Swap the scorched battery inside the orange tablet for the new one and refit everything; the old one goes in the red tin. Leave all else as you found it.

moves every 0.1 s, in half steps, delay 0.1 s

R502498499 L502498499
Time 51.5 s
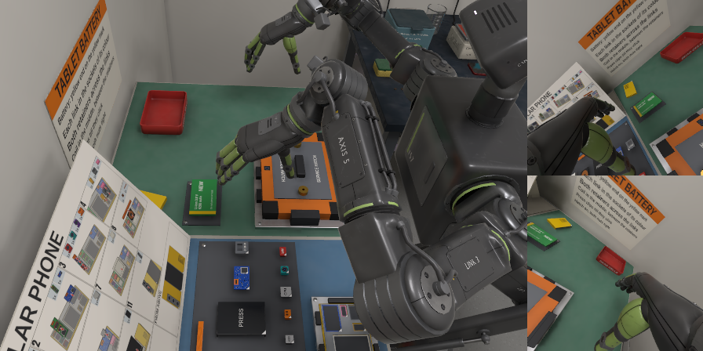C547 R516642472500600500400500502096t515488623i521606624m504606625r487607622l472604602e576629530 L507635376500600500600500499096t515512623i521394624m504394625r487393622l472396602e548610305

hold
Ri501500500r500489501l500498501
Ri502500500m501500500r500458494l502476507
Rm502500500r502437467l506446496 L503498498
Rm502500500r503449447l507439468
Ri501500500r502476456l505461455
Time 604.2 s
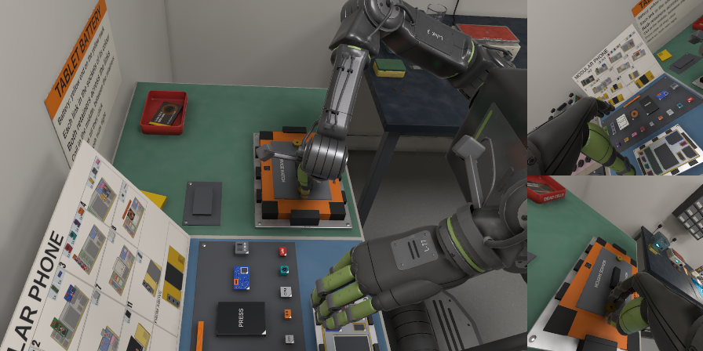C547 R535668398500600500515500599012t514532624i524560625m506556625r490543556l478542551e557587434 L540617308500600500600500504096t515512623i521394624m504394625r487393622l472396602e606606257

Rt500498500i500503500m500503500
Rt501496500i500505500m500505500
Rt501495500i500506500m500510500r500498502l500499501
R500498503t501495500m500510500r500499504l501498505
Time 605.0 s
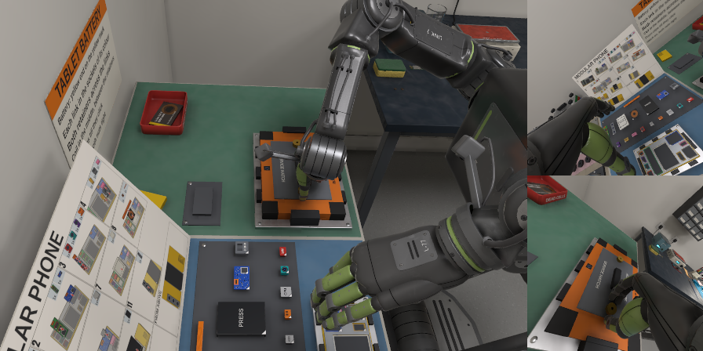C547 R534668398500600500511500599026t515526624i524567626m506567625r490540563l478540556e557586434 L540617308500600500600500504096t515512623i521394624m504394625r487393622l472396602e606606257

R502498503498446501500r500500502l501500502e509480508
R502498503498414501500r500500502
R502496503500396500500l500500502e504490550
R501498502500394500500r500500501l500500502e493516576
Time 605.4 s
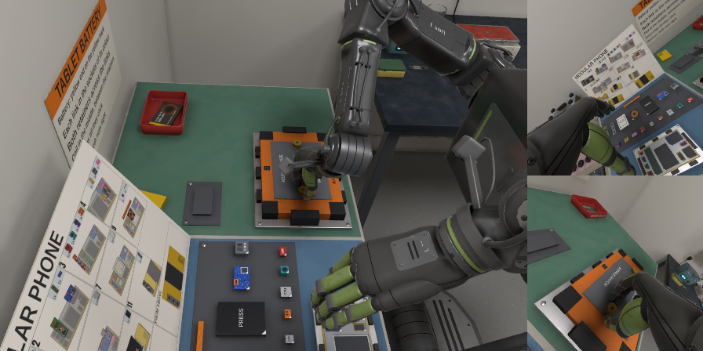C547 R534668398500600500454500589026t515526624i524567626m506567625r490540565l479540558e558583440 L541617307500600500600500504096t515512623i521394624m504394625r487393622l472396602e606606257

R500498503498394501500
R500498503498394501500
R500496500498394501500
R502498499498394501500e523506596
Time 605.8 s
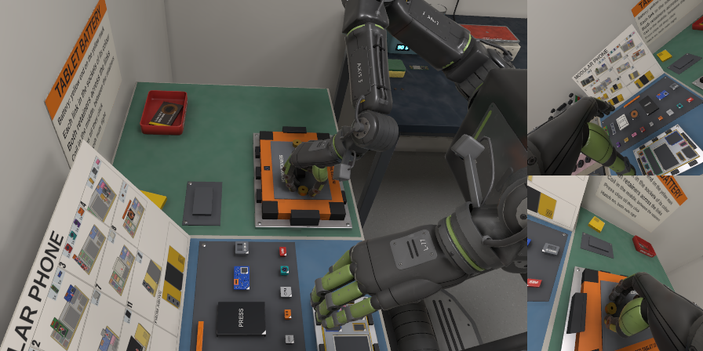C547 R534668398501600500404501527026t515526624i524567626m506567625r490540566l478540559e560584460 L540617308500600500600500504096t515512623i521394624m504394625r487393622l472396602e606606257

R501498502500394503500
R500498503498394501500e537514593
R500498503500406500500
R500496503498420501500
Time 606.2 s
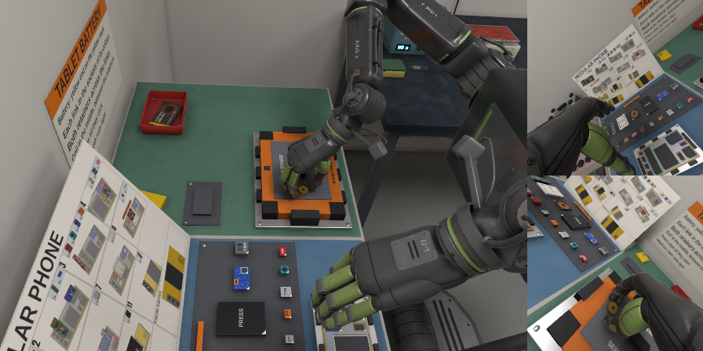C547 R534668398500600500412501452026t515526624i524567626m506567625r490540566l478540559e567587478 L540617308500600500600500504096t515512623i521394624m504394625r487393622l472396602e606606257

R501498502498428501500e519496528
R500498503500436500500
R498498501500444500500e504506512
R499498498498448501500e495546526
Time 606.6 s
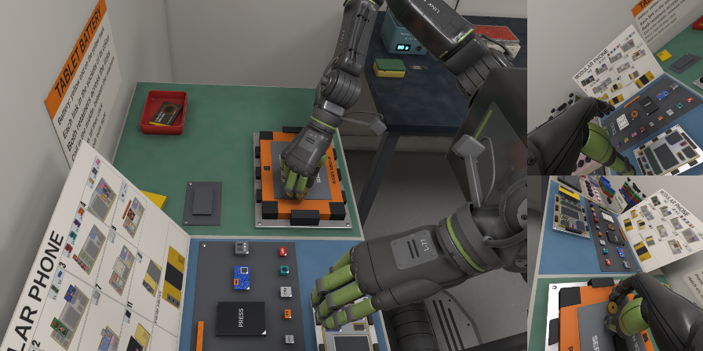C547 R534668397501600501445501416026t515526624i524567626m506567625r490540566l478540559e570587483 L540617308500600500600500504096t515512623i521394624m504394625r487393622l472396602e606606257

R501498502498448501500e490574533
R501498504500442500500e485586527
R502498503500432500500
R504498502498424501500
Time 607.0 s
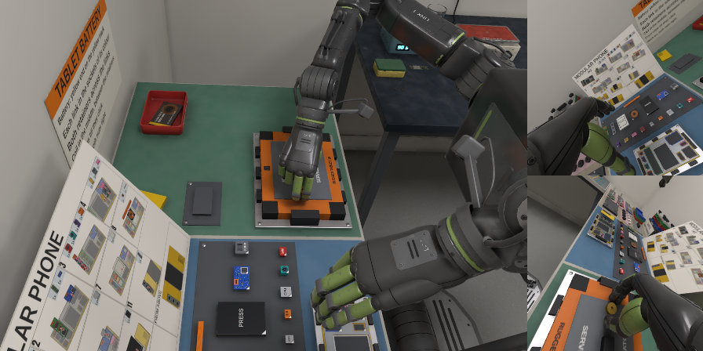C547 R533668398501600500487500401026t515526624i524567626m506567625r490540566l478540559e567603488 L540617308500600500600500504096t515512623i521394624m504394625r487393622l472396602e606606257

R503500500498412501500
R503500500500400503500e457540445
R503498500500392503500
R503498500500392500500
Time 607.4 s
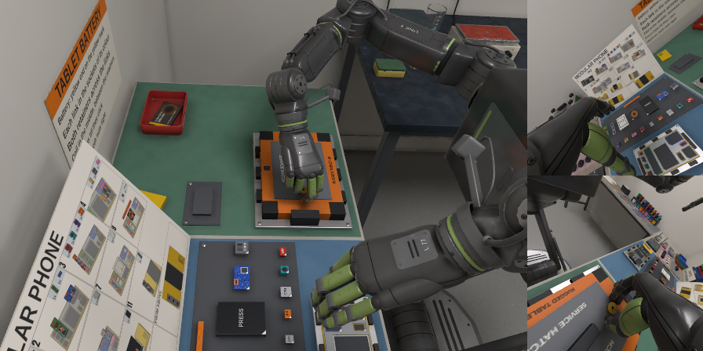C547 R534668397500600500556500417026t515526624i524567626m506567625r490540566l478540559e559613477 L540617308500600500600500504096t515512623i521394624m504394625r487393622l472396602e606606257

R503500500500392500500e460512409
R504500502501392502500
R502498503501392502500e475498408
R502500503501392502500
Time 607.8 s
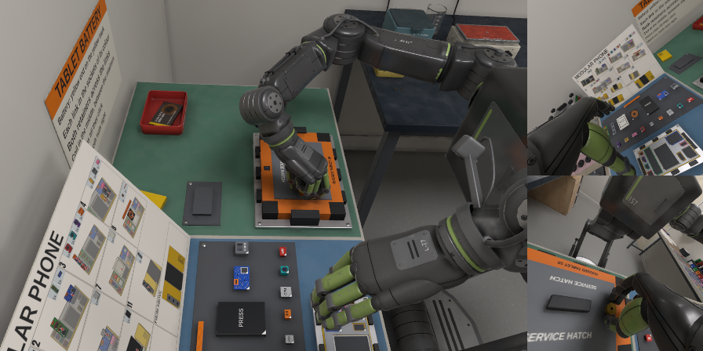C547 R534668397501600499599499484026t515526624i524567626m506567625r490540566l478540559e551615458 L540617308500600500600500504096t515512623i521394624m504394625r487393622l472396602e606606257

R502498503502392503500e490476422
R501500504502394503500e497458431
R501496504501424502500e500466454
R502496503501468502500
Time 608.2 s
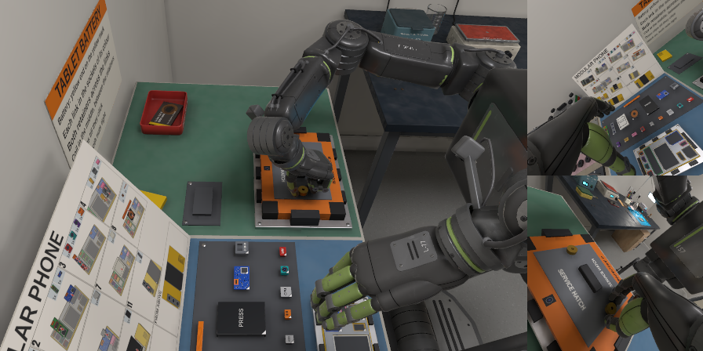C547 R534668397501600500585500553026t515526624i524567626m506567625r490540566l478540559e550609445 L541617307500600500600500504096t515512623i521394624m504394625r487393622l472396602e606606257

hold
hold
hold
hold
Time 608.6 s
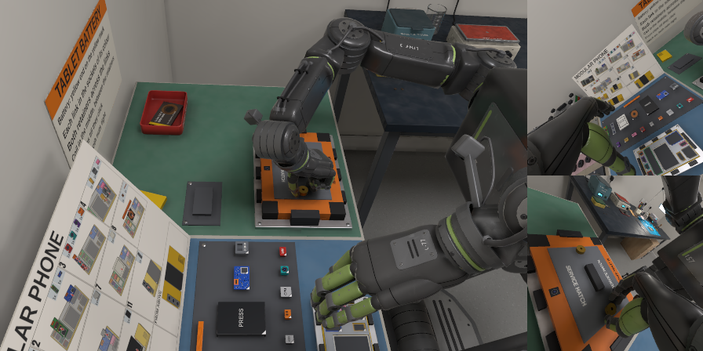C547 R534668398500600500583500556026t515526624i524567626m506567625r490540566l478540559e550609444 L540617308500600500600500504096t515512623i521394624m504394625r487393622l472396602e606606257

Rt500505500i500494500m500496501
R501498502500502500500
Rt500505500i500494500m500495500
Rt500499500i500494500m500494500
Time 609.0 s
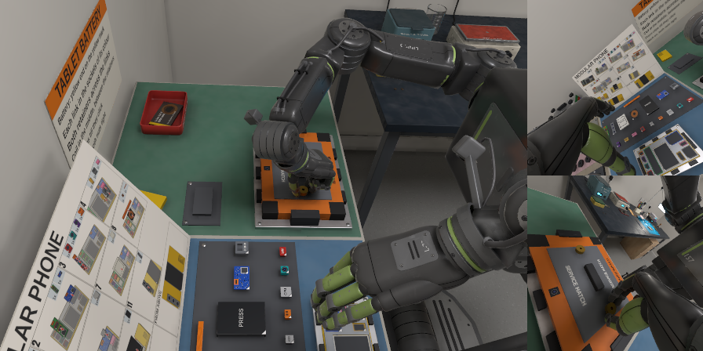C547 R534668397500600500583500555018t515529625i524562626m506563626r490540566l478540559e550609444 L540617308500600500600500504096t515512623i521394624m504394625r487393622l472396602e606606257

Ri500494500m500494500
R502500503500504500500i500499500m500495500
R501500502500520500500t501509498i499496498m500498498
R501500502500540500500t502520494i498492496m500494496r500500498l501500498e501502514
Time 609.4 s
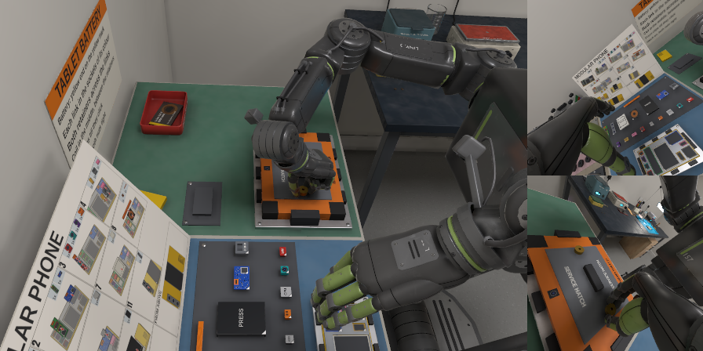C547 R534668398500600500587500550016t515528625i524559626m506559626r490540566l478540559e550610445 L541617308500600500600500504096t515512623i521394624m504394625r487393622l472396602e606606257

R501498502498572501500t503528490i498488495m499490494r500500497
R501498502498600501500t503521493i498490497m499491496l501500497e507502561
R501498502499612498500r500500497
R501496502500614500500t505521493i497488496m500491496r500500497l500500498e520500588
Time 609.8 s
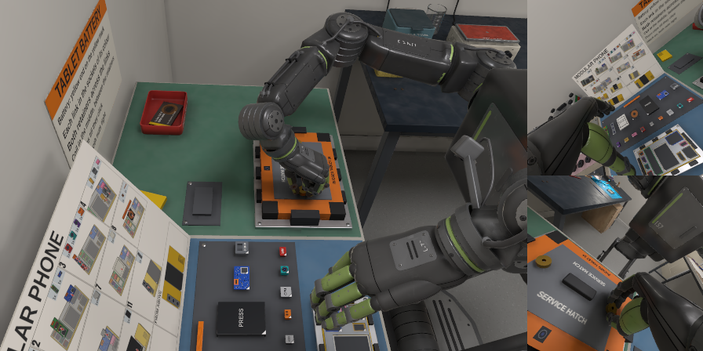C547 R534668397500600500599500484012t513532624i524559626m505559625r490540563l479540556e551610457 L540617308500600500600500504096t515512623i521394624m504394625r487393622l472396602e606606257

R501498502500616500500t505524492i497487495m500489495l500500498e529494596
R501498502500616500500t505526490i497485494m500488494r500500497l500500498e539482596
R501498502498616501500t505527490l500501498
R501498502498614501500r500501497l500501498e549462576
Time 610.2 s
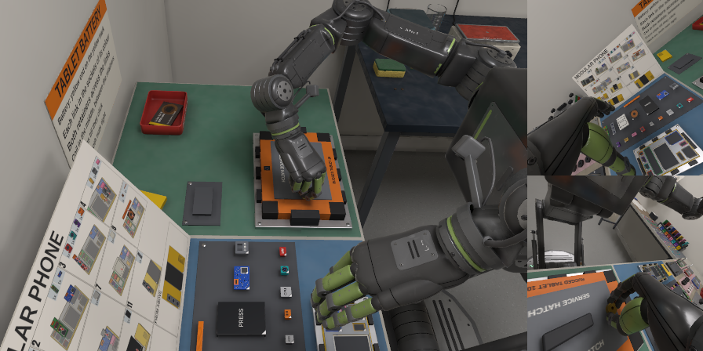C547 R534668397500600501550501413012t514532624i524559626m506558625r490540559l479540554e559607478 L540617308500600500600500504096t515512623i521394624m504394625r487393622l472396602e606606257

R500498503498600501500l500501498
R501498502498588501500
R501496502498576501500r500501498l500501498e529430505
R501496502499556498500
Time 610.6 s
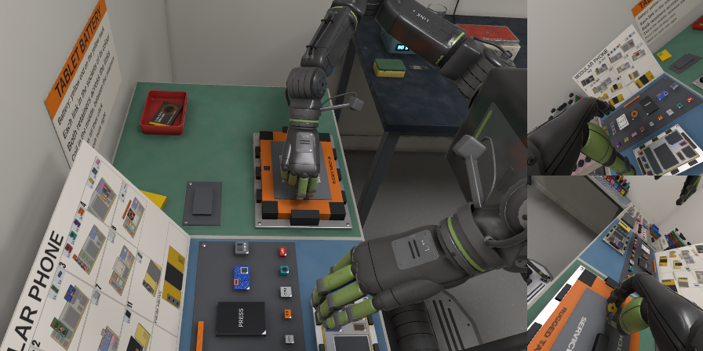C547 R534668398500600500484500401011t513532624i524559626m506559625r490541557l478541552e568594485 L540617308500600500600500504096t515512623i521394624m504394625r487393622l472396602e606606257

R500496500500538500500
R500496500500530500500t506526489r499502499
R500496500500528500500e512440463
R500498500500528500500
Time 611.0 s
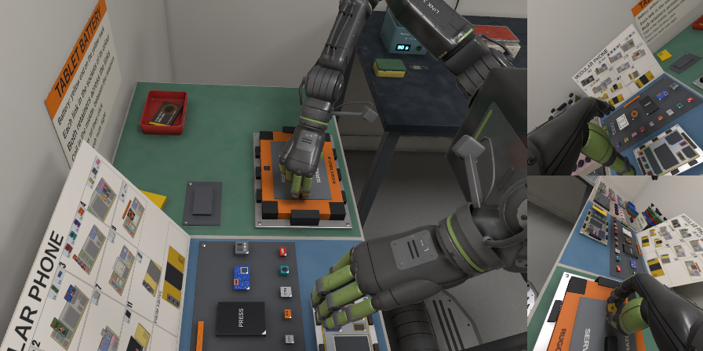C547 R534668398501600500459500409012t514532624i524559626m506559625r490543556l478542551e570582479 L540617308500600500600500504096t515512623i521394624m504394625r487393622l472396602e606606257

R500496500501528502500e516428439
R501496502500528500500e516442445
R504498502500530500500e510470470
R504498502502538499500e493518518
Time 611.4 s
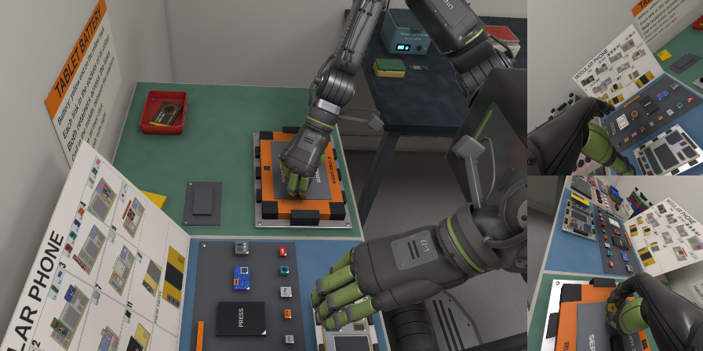C547 R534668398500600500441500419011t514532624i524559626m506559625r490543556l478542551e573571469 L540617307500600500600500504096t515512623i521394624m504394625r487393622l472396602e606606257

R501498502500548500500e481554545
R501498502498554501500e477554533
R501496502500556500500
R501498502500560500500e476524488
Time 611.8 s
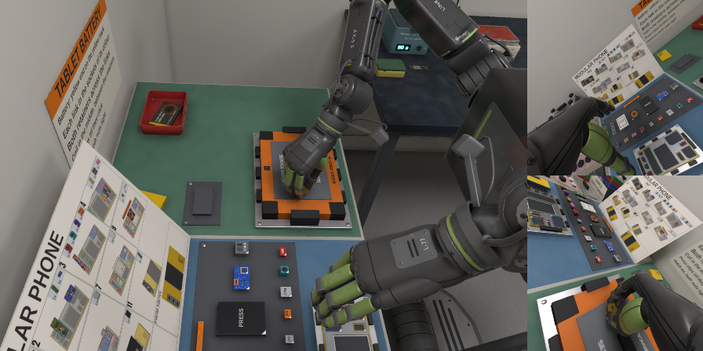C547 R534668398500600500415500447011t514532624i524559626m506559625r490543556l478542551e569580475 L540617308500600500600500504096t515512623i521394624m504394625r487393622l472396602e606606257

R501498502500562500500
R501498502500564500500
R501498502500566500500i497484493
R502496503500564500500
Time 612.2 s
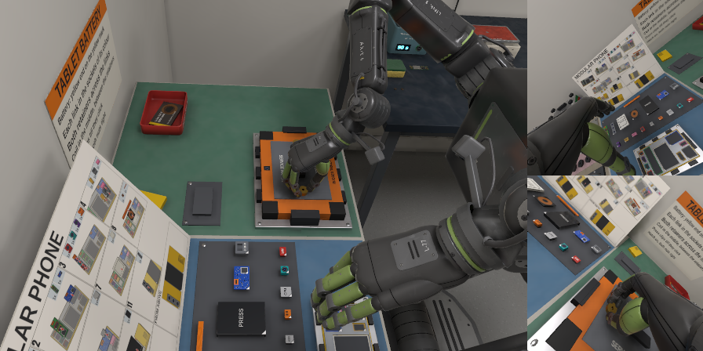C547 R534668398500600500400500493011t514532624i524558626m506558625r490543556l478542551e564582466 L540617308500600500600500504096t515512623i521394624m504394625r487393622l472396602e606606257

R502498503502564499500
R502498503500564497500e486494440
R502496503500564500500t507526490
R502496503500564500500e482520453
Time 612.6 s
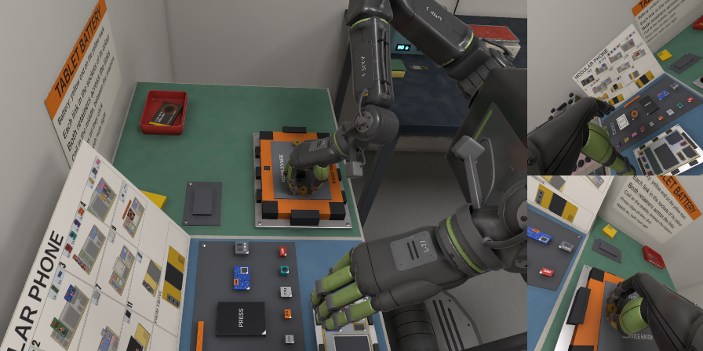C547 R534668398500600500409500541011t513532624i525558625m506558625r490543556l478542551e560581454 L540617308500600500600500504096t515512623i521394624m504394625r487393622l472396602e606606257

R502498503500564500500
R502498503500564500500
R502496503500564500500
R502498503500564500500t508527490
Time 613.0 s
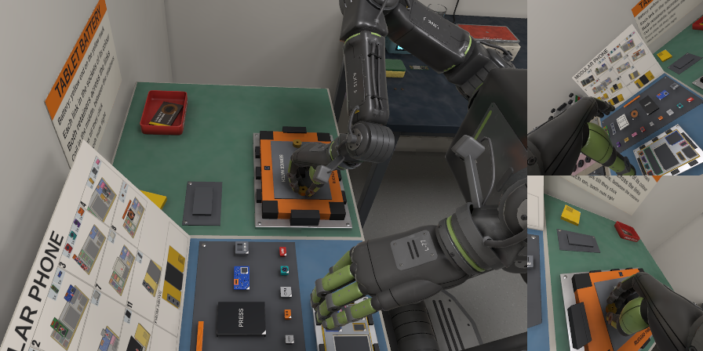C547 R534668398500600500439500579011t513532624i525558625m506559625r490543556l478542551e557586445 L540617308500600500600500504096t515512623i521394624m504394625r487393622l472396602e606606257

R502498503500564500500
R504496502500550497500
R502498503499532498500t510527489e501498479
R502498503500524500500
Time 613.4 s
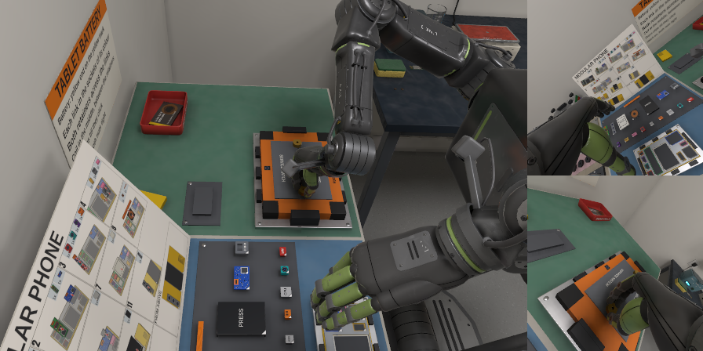C547 R534668398500600500472500596011t512532624i525557625m506559625r490543556l478542551e556588440 L540617308500600500600500504096t515512623i521394624m504394625r487393622l472396602e606606257

R504498502500500500500
hold
Rt512526489i496485494
hold
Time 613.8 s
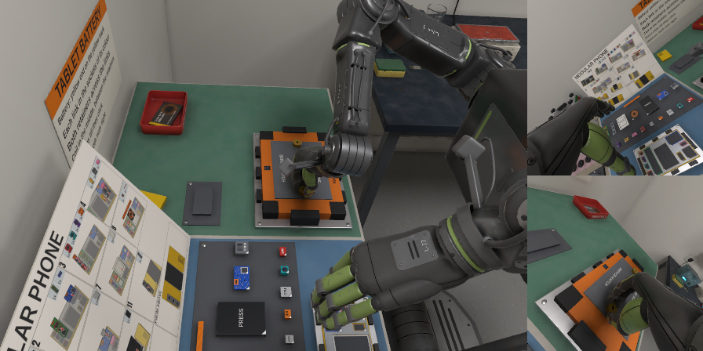C547 R534668398500600500472500596011t513533624i525557625m506559625r490543556l478542551e556587440 L540617308500600500600500504096t515512623i521394624m504394625r487393622l472396602e606606257

hold
Rt511525490
Rt505512496i497493497m500494497
Rt499500500i499500500m500501500
Rt499498500i500502500m500502500
Rt500496500i501504500m500504500
Rt501491500i500511500m500509500r500498502l500499502
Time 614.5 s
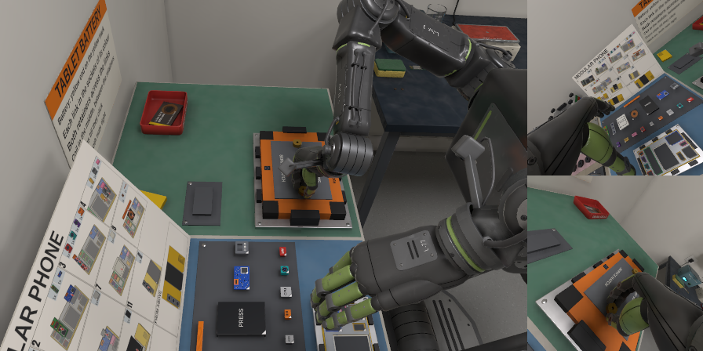C547 R534668398500600500471500596015t512530624i525560625m506561625r490543556l478542551e556587440 L540617308500600500600500504096t515512623i521394624m504394625r487393622l472396602e606606257

R501498502t502492500i500512499m500509500r500499504l500499503
Rt502496500i498508500m500506500r500498507l501498506
Ri498502500l501499503
Rr500500504
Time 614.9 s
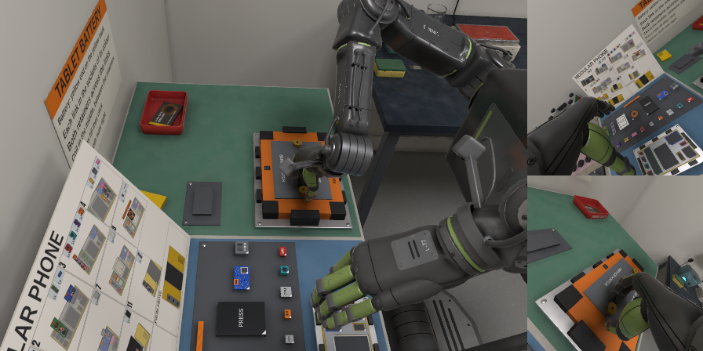C547 R534668398501600500472500596033t515523624i525571625m506570625r490541561l478540555e556587440 L540617308500600500600500504096t515512623i521394624m504394625r487393622l472396602e606606257

Rr500500502l500500502
R502496503r500500502
R502492503r500500502
R501486502r500500502l500500502
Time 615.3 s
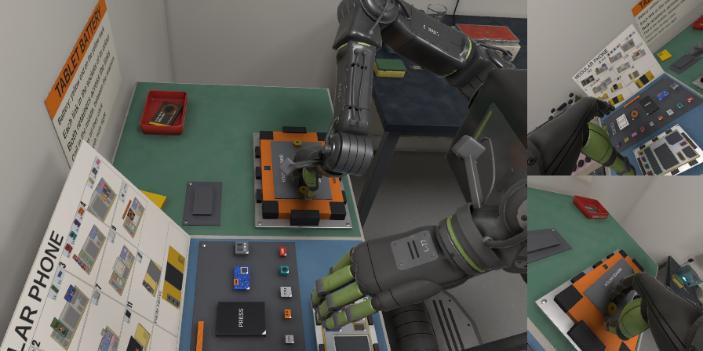C547 R534668398500600500472500596032t515523624i524570625m506570625r490541565l478540557e556587440 L540617308500600500600500504096t515512623i521394624m504394625r487393622l472396602e606606257

R501480502
R501482502r500499501
Rl501500501
R502496503
